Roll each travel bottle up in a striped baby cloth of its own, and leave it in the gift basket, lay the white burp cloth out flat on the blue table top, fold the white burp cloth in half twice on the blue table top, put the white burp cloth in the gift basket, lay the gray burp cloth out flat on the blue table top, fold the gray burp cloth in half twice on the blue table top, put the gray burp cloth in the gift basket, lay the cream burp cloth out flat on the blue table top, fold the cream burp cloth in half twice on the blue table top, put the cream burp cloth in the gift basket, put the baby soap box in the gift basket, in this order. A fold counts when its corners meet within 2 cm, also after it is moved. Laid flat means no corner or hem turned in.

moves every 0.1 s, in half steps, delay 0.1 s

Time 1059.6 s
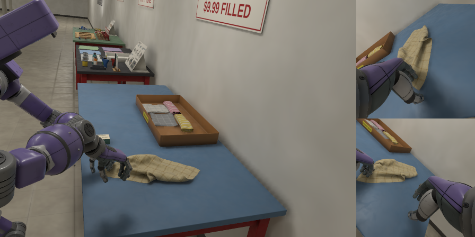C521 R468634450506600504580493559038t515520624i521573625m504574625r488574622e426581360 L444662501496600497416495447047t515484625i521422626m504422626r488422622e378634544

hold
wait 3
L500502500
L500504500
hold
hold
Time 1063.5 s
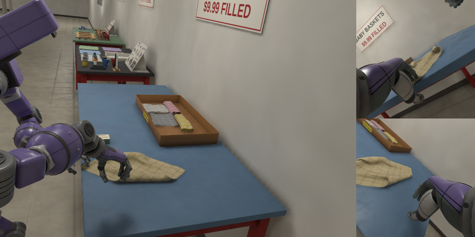C521 R467634450506600504580493559038t515520624i521573625m504574625r488574622e426581360 L419668508553581525426559466048t515484625i521422626m504421626r488422622e341639555

L489514502512500472500i499500499
L490514503511500476500i499501499m500504499
L493514502511500476500
L495512502509502480500
L497512503509502482500
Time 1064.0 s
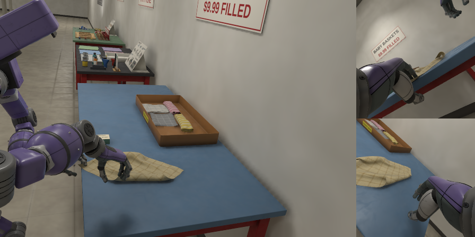C521 R467634450506600504580493559038t515520624i521573625m504574625r488574622e426581360 L418670509571563533443578474048t515484625i520421625m504421626r488422622e338641553

L497510503505500487500i500502500m500505499
hold
Li501503500
L500504500500500500500
Lm500506499
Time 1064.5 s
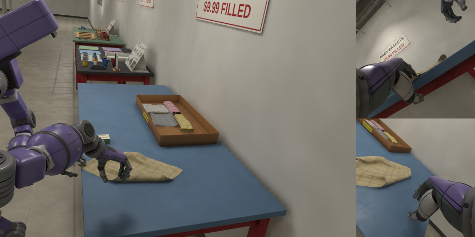C521 R467634450506600504580493559038t515520624i521573625m504574625r488574622e426581360 L418671509576556534449583477049t515484625i521420625m504421625r488422622e337641552

Li500504501
L498504499500500500500
L496504499501500498500
L496504499501500496500
L496504499501500496500i500504499
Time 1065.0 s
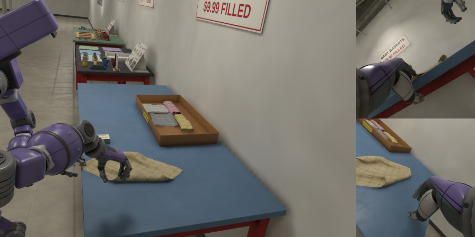C521 R467634450506600504580493559038t515520624i521573625m504574625r488574622e426581360 L417671509577553535452585478048t515484625i521421626m504422625r488422622e337642551

L494504498501500496500i500505499m501505499
L494504498501500496500
L497504497501500496500
L497504497502500494500
L496504499m500504499
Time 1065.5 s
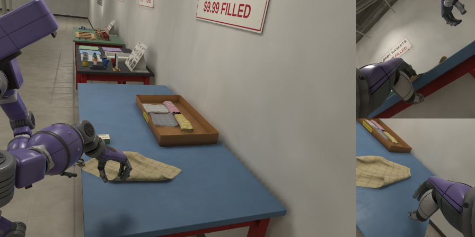C521 R467634450506600504580493559038t515520624i521573625m504574625r488574622e426581360 L416671508579549536455587479046t515484625i521423625m505423625r488422622e337642550

hold
L498502499i499503500
Li499503499m499503499
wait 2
Li500502500
Lt500499499i500500501m500501500r500503500
L500500500t500494499i500502500r500506500
L502496501t500496500m500503500r500503500
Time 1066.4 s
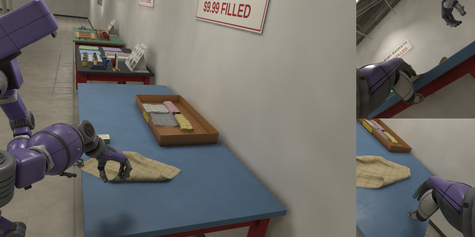C521 R467634450506600504580493559038t515520624i521573625m504574625r488574622e426581360 L416671508580549536456587480046t515483624i521422625m504423625r488423622e337642550

L502494501t500497500i500505500m500504500r500502500
L502494501t500497500m500504500r500504500
L502494501t500496500i500504500m500504500
L502494501i500505500m500504500r500505500
L502494501t500497500i500505500m500504500
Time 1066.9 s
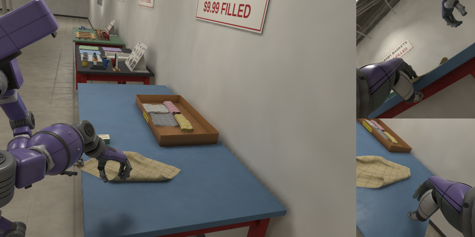C521 R467634450506600504580493559038t515520624i521573625m504574625r488574622e426581360 L416669508579549536455587480034t515477624i521428625m504428625r488430622e337642551

L502494501t500496500i500505500m500504500r500505500
L502494501i500505500m500504500
L502492501t500496500i500505500m500504500r500505500
L504492501t500496500i500505500m500504500
L507490505t500496500i500505500m500504500r500503500
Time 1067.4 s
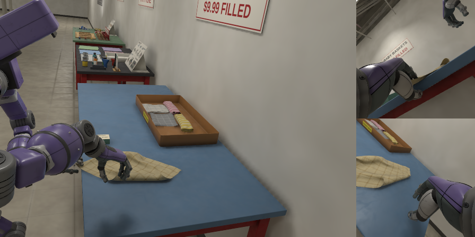C521 R467634450506600504580493559038t515520624i521573625m504574625r488574622e426581360 L417668509579549536455587480022t515472624i521436626m504434625r488436622e337642551

L509490505t500496500m500504500
L509490503t499496500i500504500m500504500r500504500
L504492501t499496500m500504500
L500492500t500498499i500502499m500501500
Lt501492497i500506498m500502499
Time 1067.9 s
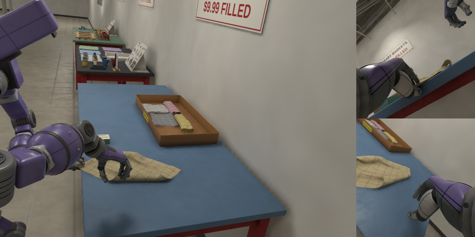C521 R467634450506600504580493559038t515520624i521573625m504574625r488574622e426581360 L418665509579549536455587480010t515466624i521442625m504441625r488441622e338641552

Lt501486496i500509498m500503499r500505500
Lt501486496i500508498m500504499
Lt501490497i500504498
Lt501487495i500507497m500503499r500503499
hold
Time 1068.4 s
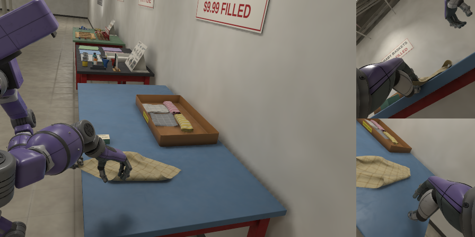C521 R467634450506600504580493559038t515520624i521573625m504574625r488574622e426581360 L418665509579549536455587480000t516460623i521446624m504445624r488448621e337641552

Lt501488496
L502496501
L502492501
L502492501i499509497
Lm501502499r500501500
Lt501488496
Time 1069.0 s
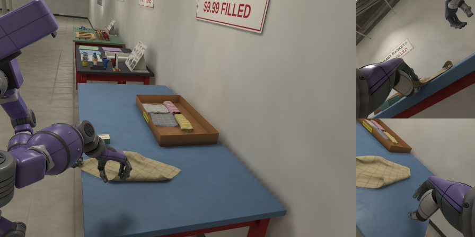C521 R467634450506600504580493559038t515520624i521573625m504574625r488574622e426581360 L418664509579549536455587480000t515460623i522446625m504445624r488449621e337641552

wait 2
Lt501487495m500503500
hold
Li499510496r500501500
hold
Lm500502499
hold
L502492501
L501482503499502502500
L505470504497504508500
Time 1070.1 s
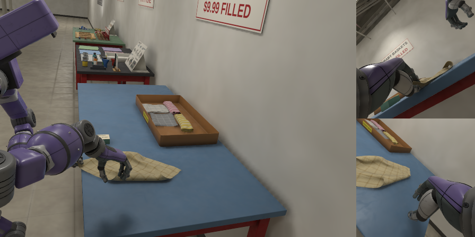C521 R467634450506600504580493559038t515520624i521573625m504574625r488574622e426581360 L418662509579550535455587480000t515459623i522446625m504446624r488450621e337640553

L509462503495504513500
L521458506493506519500e516478527
L537460509492506523500
L547464511493506525500
L552468510492506527500
